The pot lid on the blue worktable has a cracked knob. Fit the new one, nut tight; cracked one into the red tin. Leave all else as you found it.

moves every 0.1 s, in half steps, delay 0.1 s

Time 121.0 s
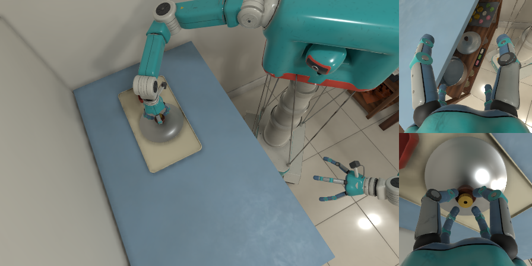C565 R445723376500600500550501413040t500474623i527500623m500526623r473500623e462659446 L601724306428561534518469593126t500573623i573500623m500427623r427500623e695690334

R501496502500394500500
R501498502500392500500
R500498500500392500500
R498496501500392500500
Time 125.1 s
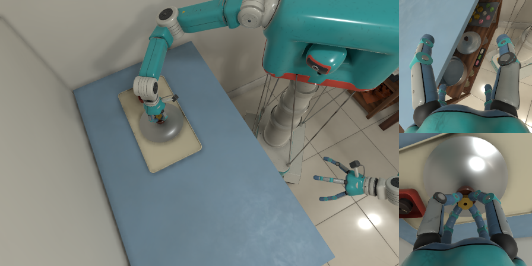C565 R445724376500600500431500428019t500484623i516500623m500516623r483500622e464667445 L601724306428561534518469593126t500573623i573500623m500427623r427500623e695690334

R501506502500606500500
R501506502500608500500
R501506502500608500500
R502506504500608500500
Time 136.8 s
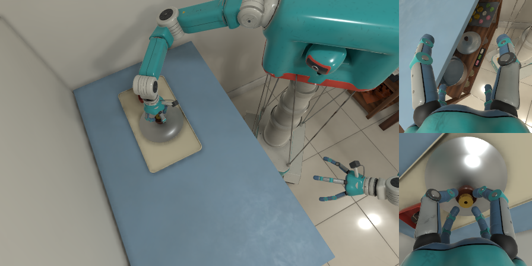C565 R445723376500600500429500430040t500473623i526500623m500527623r473500623e464667446 L601724306428561534518469593126t500573623i573500623m500427623r427500623e695690334

R501498502500394500500
R500496500500392500500
R501498502502392499500
R500498500500394500500
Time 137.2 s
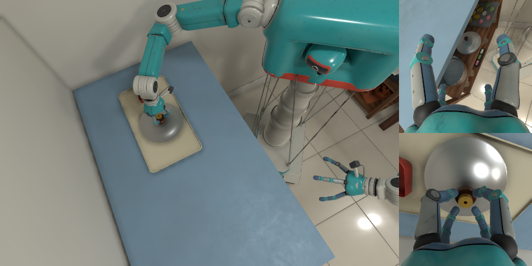C565 R445723376500600500502500400040t500473623i526500623m500527623r473500623e463662446 L601724306428561534518469593126t500573623i573500623m500427623r427500623e695690334

R500496500500394500500
R499496503500394500500
R499498503500394500500
R501498502502392499500
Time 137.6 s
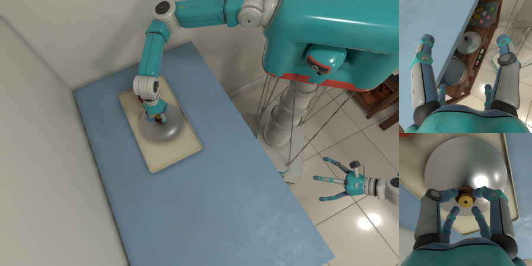C565 R445723376500600500574500432040t500473623i526500623m500527623r473500623e462658446 L601724306428561534518469593126t500573623i573500623m500427623r427500623e695690334

R503498501502392499500
R500498500500394500500
R500498500499394498500
R501498502499392498500
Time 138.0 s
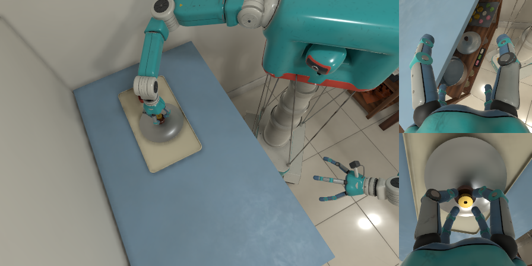C565 R445723376500600500600500507040t500473623i526500623m500527623r473500623e461655445 L601724306428561534518469593126t500573623i573500623m500427623r427500623e695690334

R499496503500392500500
R501496502500394500500
R501498502500402500500
R500498500500438500500
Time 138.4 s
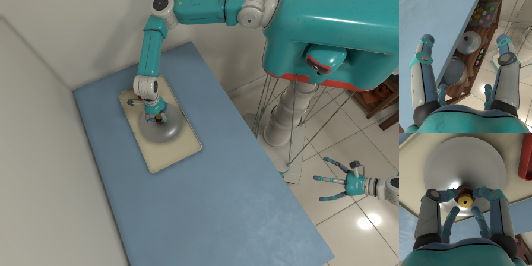C565 R445723376500600500564500577040t500473623i526500623m500527623r473500623e461653445 L601724306428561534518469593126t500573623i573500623m500427623r427500623e695690334

R500496500500478500500
hold
hold
R501500502t500504500i497500500m500496500r504500500
Ri496500500r505500500
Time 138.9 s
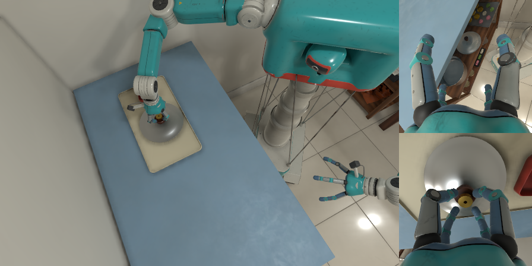C565 R445723376500600500549500587040t500473623i526500623m500526623r473500623e460652445 L601724306428561534518469593126t500573623i573500623m500427623r427500623e695690334

R501500502t500505500m500495500r505500500
Rt500504500i496500500m500495500r505500500
R501500502t500504500i496500500m500495500r505500500
Rt500504500m500495500r505500500
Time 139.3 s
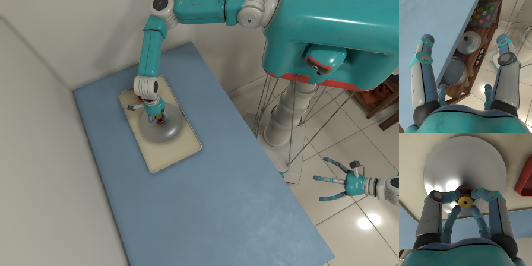C565 R445723376500600500549500587030t500479623i522500623m500522623r479500623e460652445 L601724306428561534518469593126t500573623i573500623m500427623r427500623e695690334

R500500500t500505500i496500500m500495500r505500500
R499502503t500499500i496500501m500495500r501500500
R499502503500506500500t500501499i499500500m500498499r503500499
R499504503500518500500t500508497i491500496m500489495r512500495
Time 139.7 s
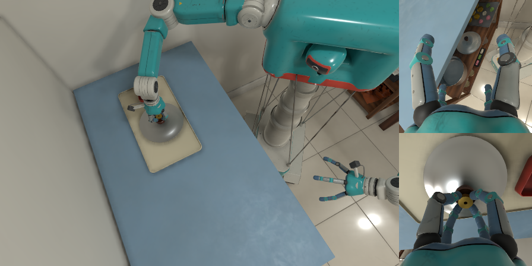C565 R445724376500600500549500587024t500481624i519500623m500518624r481500624e460653445 L601724306428561534518469593126t500573623i573500623m500427623r427500623e695690334

R500504500500552500500t500515493i483500490m500481489r521500489
R500504500500586500500t500518491i478500487m500476486r526500485
R499504503500602500500
R499502503500606500500r524500486
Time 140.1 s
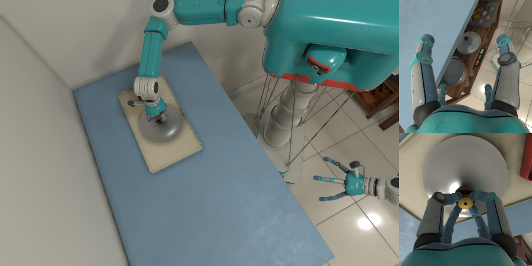C565 R445724376500600500578500563020t500483623i517500622m500516622r484500623e461654445 L601724306428561534518469593126t500573623i573500623m500427623r427500623e695690334

R499502503500608500500
R499502503500608500500
R499502503500608500500
R499504503500608500500e505524502
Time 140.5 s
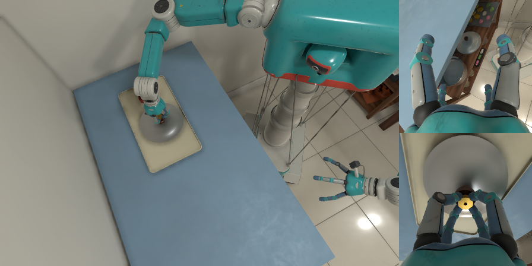C565 R445724376500600500599500488020t500483623i517500622m500516622r484500623e461656445 L601724306428561534518469593126t500573623i573500623m500427623r427500623e695690334

R502502504500608500500
R502502504500608500500
R501504502500606500500
R501504502500606500500
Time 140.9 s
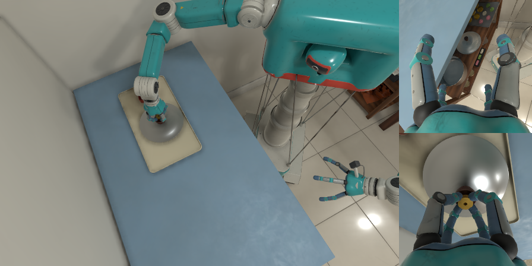C565 R445724376500600500552500414020t500483623i517500622m500516622r484500623e462661446 L601724306428561534518469593126t500573623i573500623m500427623r427500623e695690334

R501502502500608500500
R501504502502608499500
R501504502500608500500
R501504502500606500500
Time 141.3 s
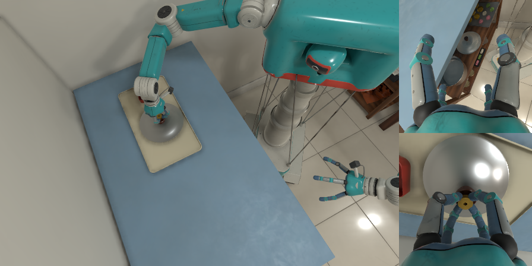C565 R445724376500600500484500401020t500483623i517500622m500516622r484500623e463664446 L601724306428561534518469593126t500573623i573500623m500427623r427500623e695690334

R502504504500606500500
R501504502500608500500
R501504502500608500500
R501504502498608501500
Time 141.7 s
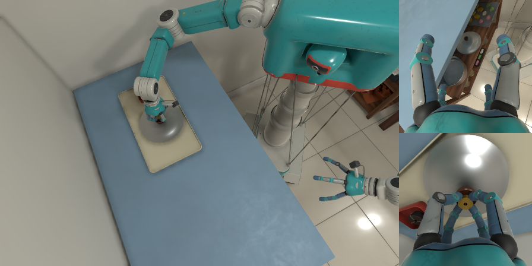C565 R445724376500600501418500442020t500483623i517500622m500516622r484500623e465669445 L601724306428561534518469593126t500573623i573500623m500427623r427500623e695690334

R501504502498608501500
R503504501500608500500
R503504501500606500500
R501504502500606500500
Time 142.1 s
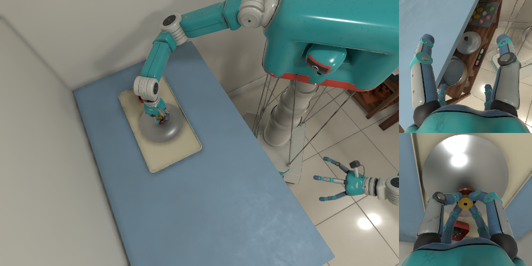C565 R445724376500600500402500520020t500483623i517500622m500516622r484500623e467674445 L601724306428561534518469593126t500573623i573500623m500427623r427500623e695690334

R501504502500608500500
R501504502500608500500e510520497
R501504502500608500500
R501504502500600500500
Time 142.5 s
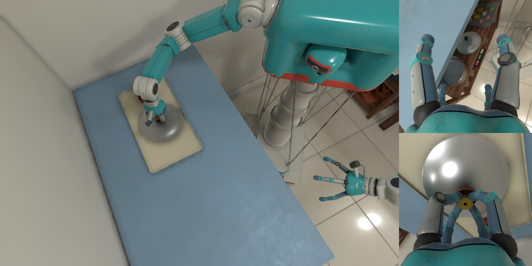C565 R445724376500600500454500589020t500483623i517500622m500516622r484500623e470681443 L601724306428561534518469593126t500573623i573500623m500427623r427500623e695690334

R501504502500562500500e509516496
R501504502500524500500
hold
hold
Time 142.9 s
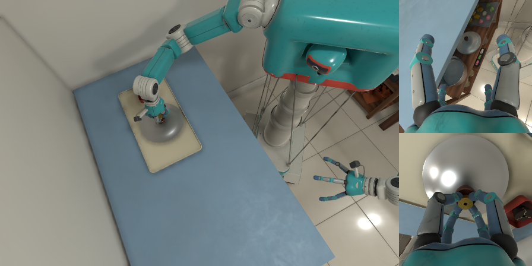C565 R445724376500600500491500600020t500483623i517500622m500516622r484500623e471683443 L601724306428561534518469593126t500573623i573500623m500427623r427500623e695690334

R501502502t500512494i484499492m499483491r518499490
Rt500504498i494500497m500494497r507500497
R501500502t500499500i501500500m500501500r499500500
R501500502500492500500t500498500i502500500m500502500r498500500
